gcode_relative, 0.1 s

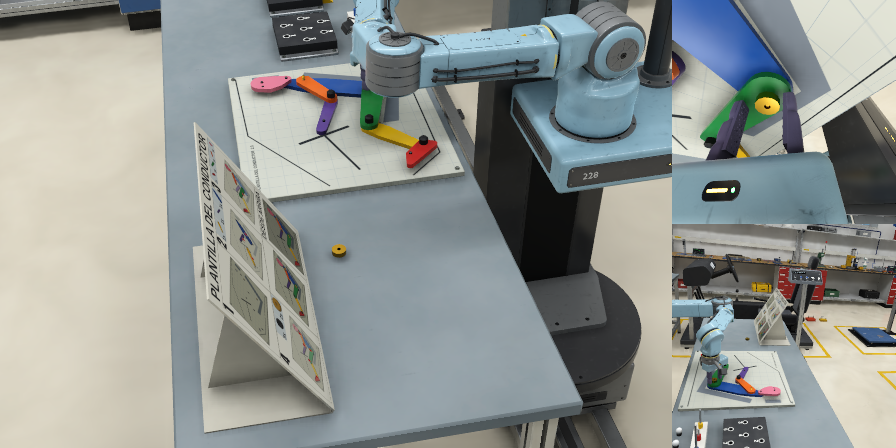R -237 -372 47, 1 0 -100, -71 70 0, 42. Base. Camera 1469 -710 1061, -76 10 -64, 17 98 -5

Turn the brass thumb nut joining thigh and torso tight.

G91 G1 X-1.7 Y-3.4 Z-0.2 A0.0 B0.0 C12.0 S42.3
